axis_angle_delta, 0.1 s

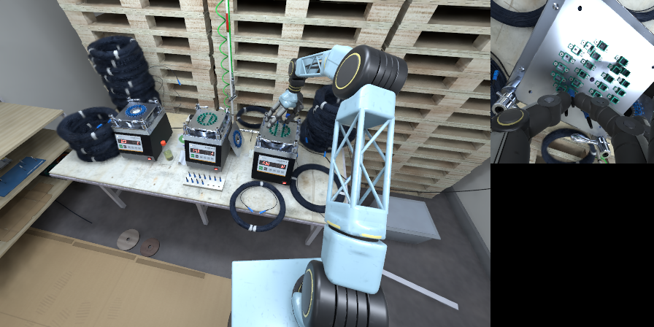R 883 -50 322, -2 8 -100, -24 97 8, 2, tips 0 -13 176, 30 108 170, 0 12 179, -30 95 176. Base. Head -2 50. Camera 18 200 989, 65 -2 -76, -4 -100 0

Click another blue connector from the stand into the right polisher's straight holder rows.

position: 0.0 0.0 0.0; gripper: 1.0; thumb: 0.0 -0.5 0.0; index: 0.0 0.1 0.0; middle: 0.0 0.5 0.0; ring: 0.0 0.2 -0.1
base: 0.0 0.0 0.0
